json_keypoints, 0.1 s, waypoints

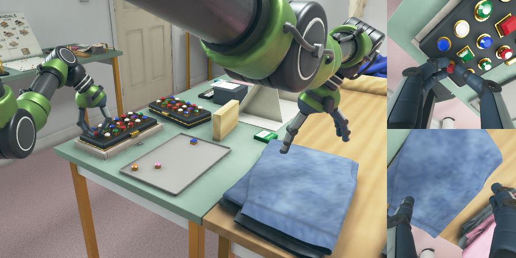R 722 -22 161, 19 6 -98, 91 -39 15, 126, tips 0 -75 146, 12 74 147, -12 74 147. L 383 530 66, 0 0 -100, 91 -42 0, 7, tips 0 12 145, 12 -12 146, -12 -12 146. Camera 108 -409 503, 52 74 -42, 82 -57 -1
{"right": {"points": [699.9, -28.5, 278.3, 655.7, 6.9, 149.7, 788.5, -50.0, 171.4], "thumb": [0.0, -74.8, 145.6], "index": [11.5, 73.6, 146.7], "middle": [-11.5, 73.6, 146.7]}, "left": {"points": [382.5, 529.9, 185.9, 395.4, 524.4, 66.0, 370.7, 536.0, 65.9], "thumb": [0.0, 12.5, 144.9], "index": [11.5, -11.6, 146.4], "middle": [-11.5, -12.1, 146.1]}}

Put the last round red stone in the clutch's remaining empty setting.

{"right": {"points": [700.4, -28.0, 278.1, 656.2, 7.4, 149.5, 789.0, -49.5, 171.2]}, "left": {"points": [382.8, 529.8, 184.7, 399.9, 522.1, 64.8, 366.7, 537.7, 64.7], "thumb": [0.0, 16.4, 144.2], "index": [11.5, -17.2, 146.2], "middle": [-11.5, -17.8, 146.0]}}
